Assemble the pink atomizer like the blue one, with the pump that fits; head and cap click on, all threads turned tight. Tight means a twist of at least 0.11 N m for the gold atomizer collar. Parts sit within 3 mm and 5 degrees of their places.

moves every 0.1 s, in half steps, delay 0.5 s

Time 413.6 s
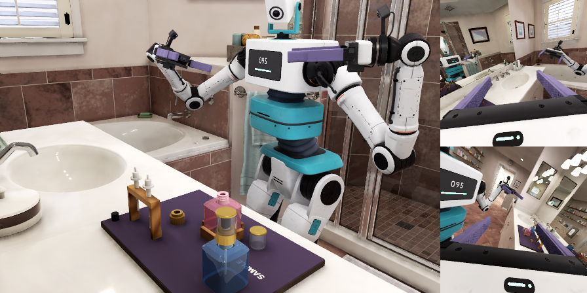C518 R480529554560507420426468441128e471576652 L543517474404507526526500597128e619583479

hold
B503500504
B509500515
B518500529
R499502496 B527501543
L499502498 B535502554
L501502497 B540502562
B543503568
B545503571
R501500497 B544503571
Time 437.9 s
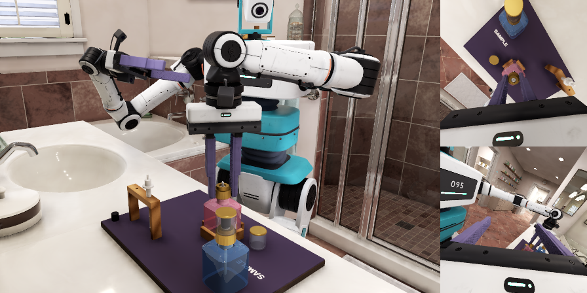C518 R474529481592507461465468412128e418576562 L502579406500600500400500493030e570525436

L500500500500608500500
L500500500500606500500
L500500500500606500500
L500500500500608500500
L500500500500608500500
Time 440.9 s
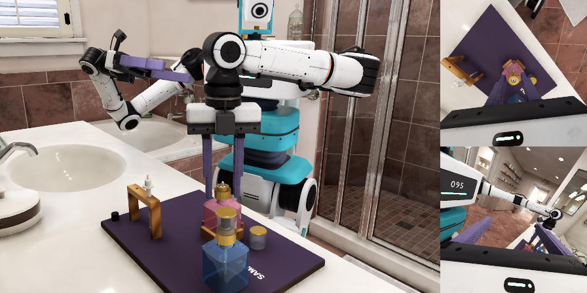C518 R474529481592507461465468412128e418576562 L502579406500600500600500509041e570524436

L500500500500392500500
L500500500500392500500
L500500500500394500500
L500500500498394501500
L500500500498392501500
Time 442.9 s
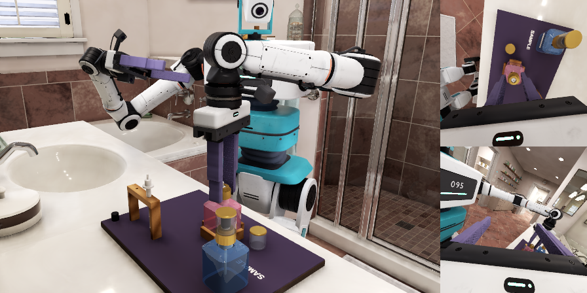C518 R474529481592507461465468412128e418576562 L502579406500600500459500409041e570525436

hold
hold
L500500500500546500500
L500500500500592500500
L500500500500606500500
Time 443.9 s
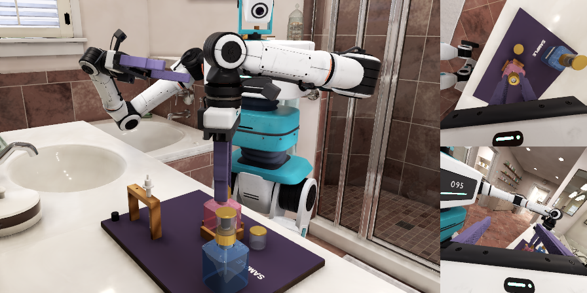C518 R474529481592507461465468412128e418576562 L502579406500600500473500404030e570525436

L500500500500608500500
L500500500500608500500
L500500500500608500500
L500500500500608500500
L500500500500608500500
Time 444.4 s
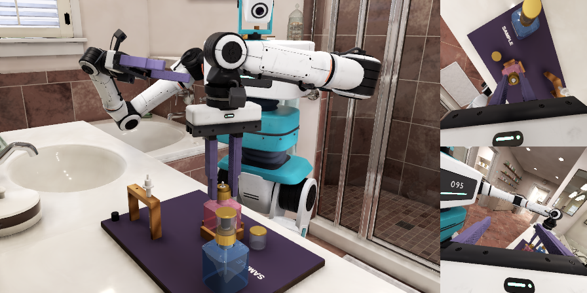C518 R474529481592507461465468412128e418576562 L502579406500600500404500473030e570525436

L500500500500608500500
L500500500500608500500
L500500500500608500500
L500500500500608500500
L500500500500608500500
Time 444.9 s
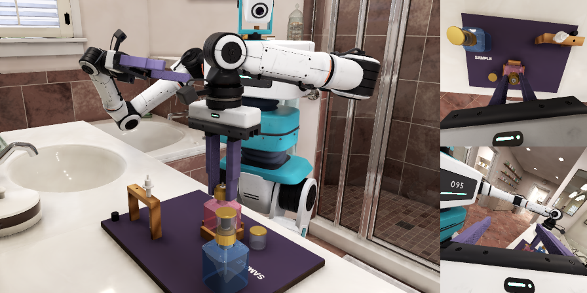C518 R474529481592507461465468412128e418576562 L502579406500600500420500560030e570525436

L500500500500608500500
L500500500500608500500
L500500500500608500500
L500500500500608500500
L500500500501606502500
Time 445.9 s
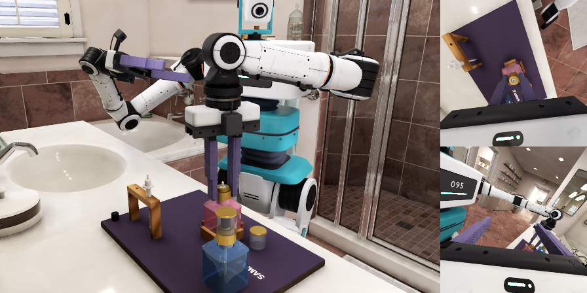C518 R474529481592507461465468412128e418576562 L502579406501600500594500533030e570526436

L500500500501562502500
L500500500500522500500
hold
L500500500500492500500
L500500500500454500500
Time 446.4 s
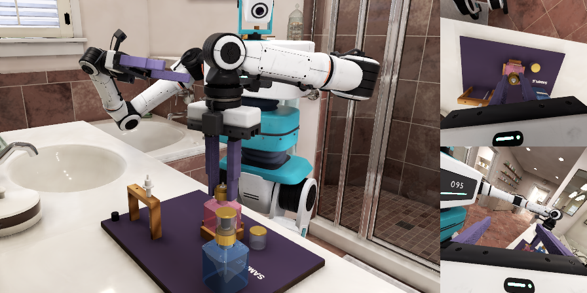C518 R474529481592507461465468412128e418576562 L502579406500600500577499437030e570526436

L500500500500414500500e500494500
L500500500500396500500
L500498500500392500500
L500500500500392500500
L500500500500392500500
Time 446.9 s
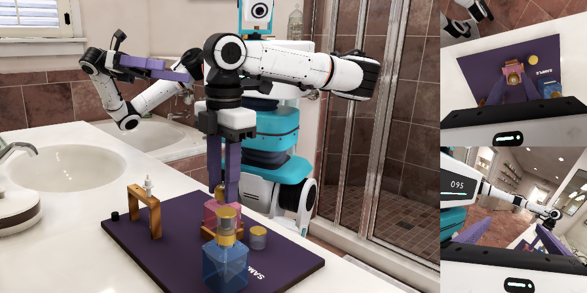C518 R474529481592507461465468412128e418576562 L502579406500600500559500419041e570526436

L500500500500392500500
L500500500500392500500
L500500500500392500500
L500500500500394500500
L500500500500394500500
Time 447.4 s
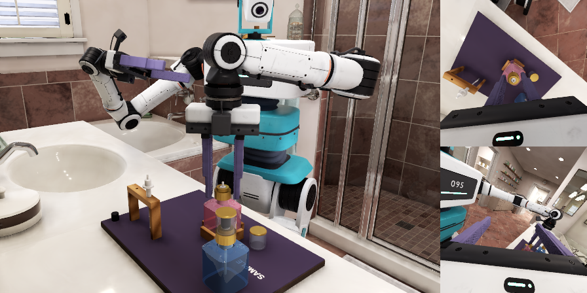C518 R474529481592507461465468412128e418576562 L502579406500600500600500499041e570525436

L500500500500392500500
L500500500500392500500
L500500500500392500500
L500500500498392501500
L500500500498392501500e502494499
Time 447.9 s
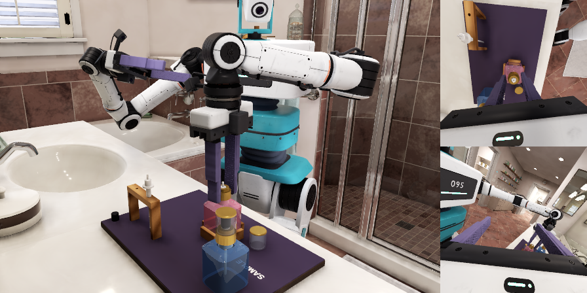C518 R474529481592507461465468412128e418576562 L502579406501600500553500585041e570525436

L500500500500392500500
L500500500500392500500
L500500500500394500500
L500500500500394500500
L500500500500392500500
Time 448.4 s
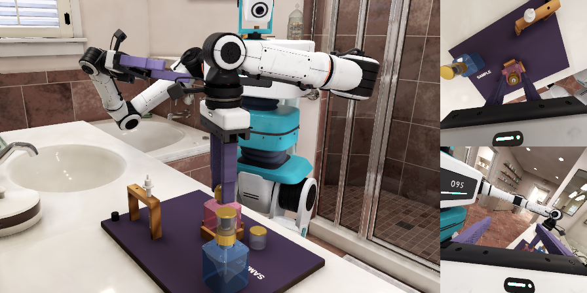C518 R474529481592507461465468412128e418576562 L502579406500600500455500589041e570526436

L500500500500392500500
L500500500500392500500
L500500500500392500500
L500500500500392500500
L500500500500392500460
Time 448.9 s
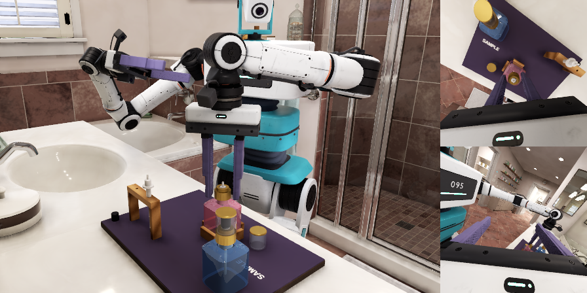C518 R474529481592507461465468412128e418576562 L502579406500600500400500508041e570525436

L500500500500392500500
L500500500500400500500
L500500500500438500500
hold
hold
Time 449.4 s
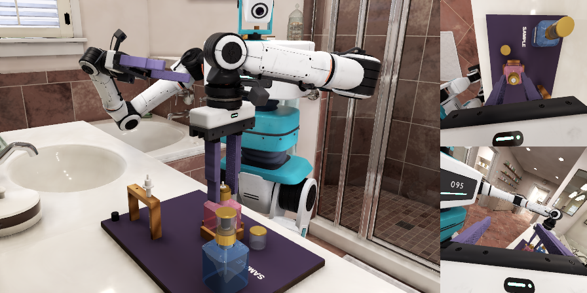C518 R474529481592507461465468412128e418576562 L502579406500600500441500419041e570525436

hold
hold
hold
L500500500500542500500
L500500500500586500500
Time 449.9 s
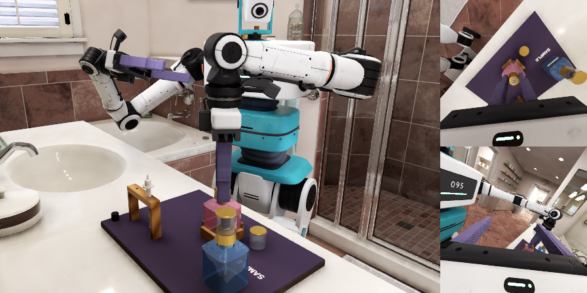C518 R474529481592507461465468412128e418576562 L502579406500600500506500400031e571525436

L500500500500600500500
L500500500500602500500
L500500500500602500500
L500500500500602500500
L500500500500602500500
L500500500500602500500
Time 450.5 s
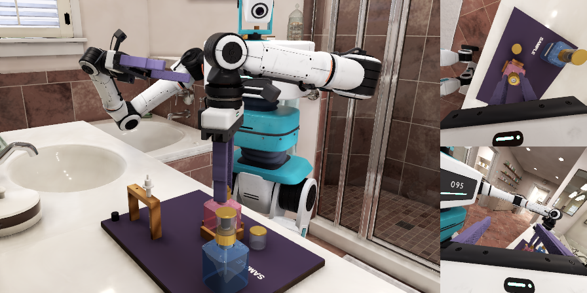C518 R474529481592507461465468412128e418576562 L502579406500600500465500406031e571525436

L500500500500602500500
L500500500500602500500
L500500500500602500500
L500500500500602500500
L500500500500602500500
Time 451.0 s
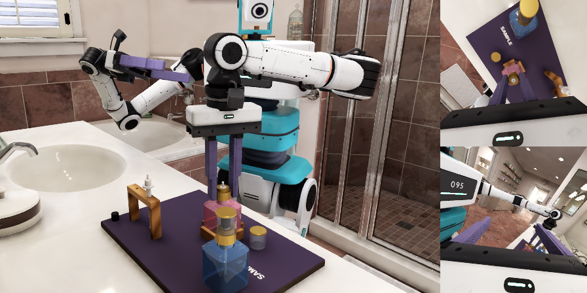C518 R474529481592507461465468412128e418576562 L502579406500600500406500466031e570525436

L500500500500602500500
L502500499500602500500
L502500499500602500500
L502500499500602500500
L502500499500602500500
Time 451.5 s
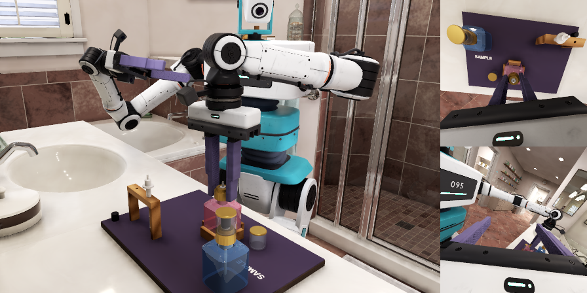C518 R474529481592507461465468412128e418576562 L502579406500600500419500559031e570526436

L502500499500602500500
L500500500500602500500
L500500500500604500500
L500500500500604500500
L500500500500602500500
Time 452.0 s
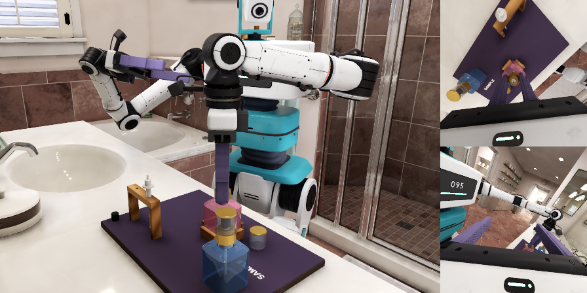C518 R474529481592507461465468412128e418576562 L502579406500600500503500600031e570526436

L500500500500594500510
L500500500501558502500
L499500498501520502500
L500500500500504500500
L498500501500494500500e503492501
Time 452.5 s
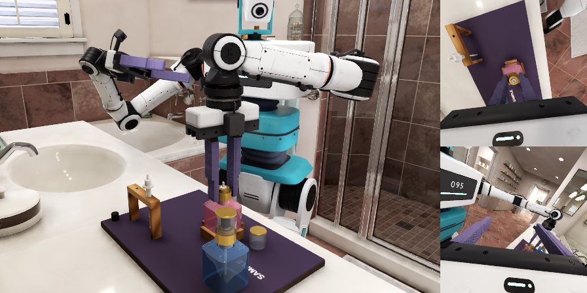C518 R474529481592507461465468412128e418576562 L502580406500600500589500545031e570526436

L500500500500456500500
L500500500500416500500
L500500500500398500500
L500500500500396500500
L500500500500396500500
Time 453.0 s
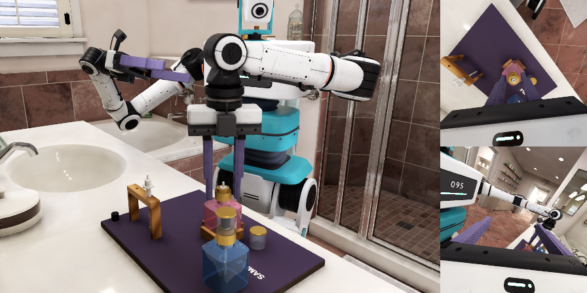C518 R474529481592507461465468412128e418576562 L502580406500600500599500511041e570526436

L500500500500396500500
L498500501500396500500
L498500501500396500500
L500500500500396500500
L502500499500396500460
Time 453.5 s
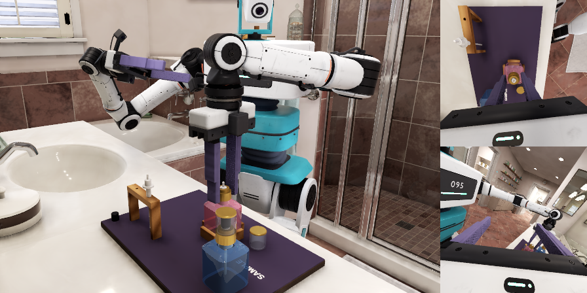C518 R474529481592507461465468412128e418576562 L502580406500600500560500580041e570525436

L500500500500394500500
L500500500500402500500
L500500500500440500500
hold
hold
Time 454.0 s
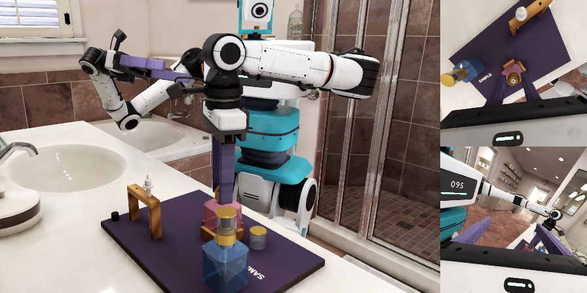C518 R474529481592507461465468412128e418576562 L502580406500600500466500594041e570525436

L501500502500500500500
hold
hold
L500500500500546500504
L500500500500590500500
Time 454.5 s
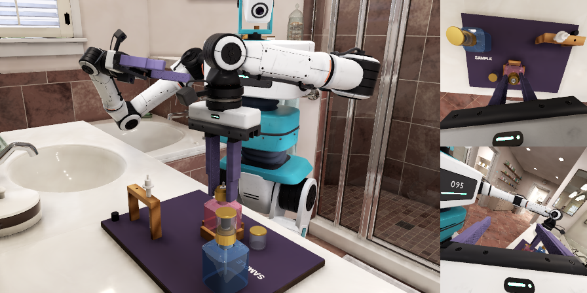C518 R474529481592507461465468412128e418576562 L502580406500600500421500561031e570525436

L500500500500604500500
L500500500500600500500
L500500500500584500500
L500500500500566500500
L500500500500556500500
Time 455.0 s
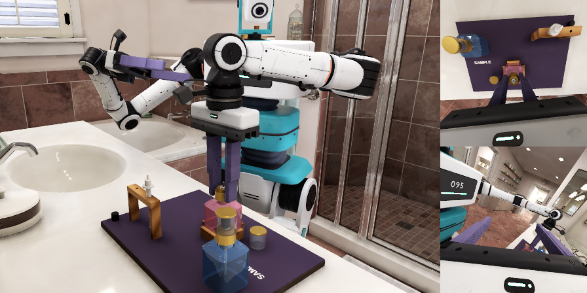C518 R474529481592507461465468412128e418576562 L502580406500600500437500578031e570525436

L500500500500550500500
L500500500500532500500
L500500500500512500500
hold
hold
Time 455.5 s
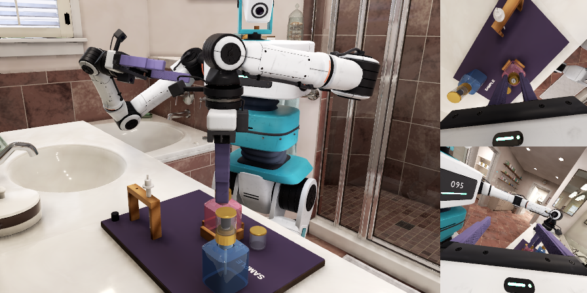C518 R474529481592507461465468412128e418576562 L502580406500600500511500599031e570525436

L501500497500544500500
L501500497500582500500
L499500498500560500500
L500500500500524500500
hold
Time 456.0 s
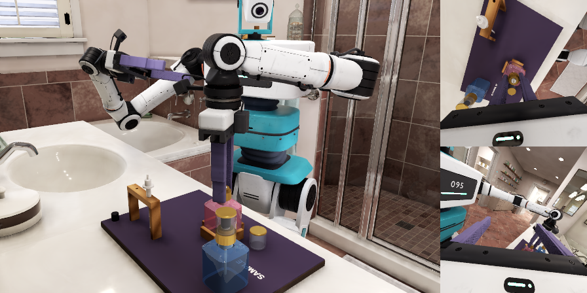C518 R474529481592507461465468412128e418576562 L502580407500600500530500595030e570525436

hold
L500500500500500500515
hold
hold
hold
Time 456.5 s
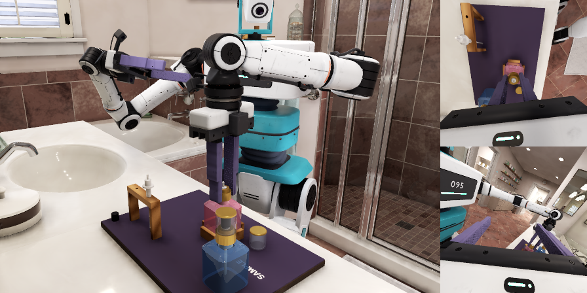C518 R474529481592507461465468412128e418576562 L502580406500600500564500577031e570526436

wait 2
R499502498500500500460 L500500500500494500500
R492516484504504501460 L500500500500456500500
R484534467510508503460 L500498500500422500500
R476550449513512506460 L500480500500440500500
R469562437515516507460 L499458498501478502500
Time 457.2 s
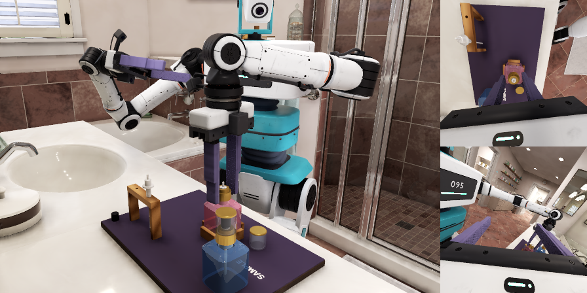C518 R474529481592507461465468412128e418576562 L502580406500600500565500576046e570526436

R465568432517518507460 L502448493499492509500
R465572432517518507471 L508452487499490515500
R466572429517518507500 L514462478500486523500
R466572429518520509500 L514472474499484528500
R465572430518520509500 L513476472499482528500
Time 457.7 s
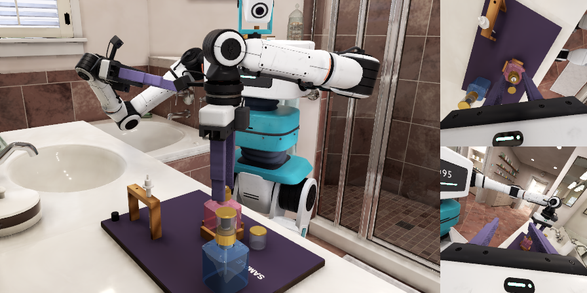C518 R470538473589513455460474412073e418576561 L502576406500600500529500596046e570525436

R463572430518518509500 L513476472498482530500
R463570430517518507500 L515478469498482530500
R465570432517520507500 L518484468500482530500
R463572432518520509500 L518490468500482530500
R463570432518518509500 L520494465497482529500
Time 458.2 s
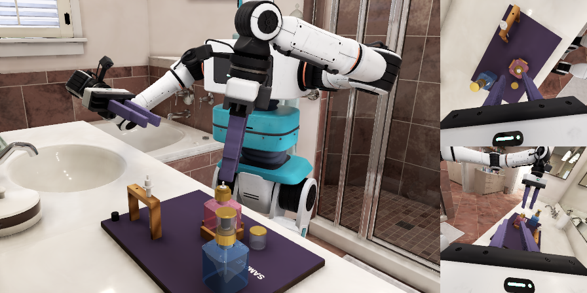C518 R460557454579527445446485417033e418575557 L505566401481598498517505598046e579522436

R467568435517518507500 L516498469497482529500e560516515
R468564439517518507500 L513500472500482530500
R473550454513514506500 L514504474500482530500
R483532470508510504500 L516508473498482530500
R492516484 L517508471497482529500
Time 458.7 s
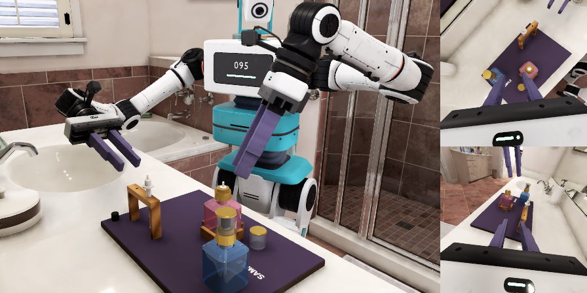C518 R450577435567541438434495425033e420572548 L510561393455589491497509600046e597527437

R496504495501502502500 L517508471497482529500
L517510471499484528500
L518512472499484526500
L514510478499488522500
L508506487498492513500
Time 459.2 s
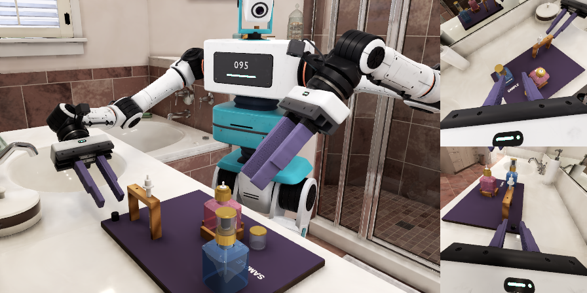C518 R443591422558551436426500433033e424568537 L514562385435573480477506597046e613533442

L506504492500496506500
hold
L500500500
hold
hold
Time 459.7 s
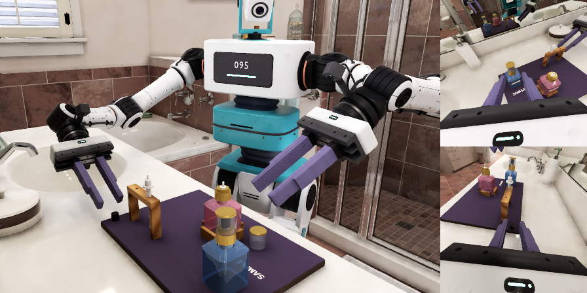C518 R443591422557552436426500433033e425568536 L518564378423556469463500593046e624538448

hold
R508510493
R516522486
R517528483
R514524486500500500467
R510514492
R503506497
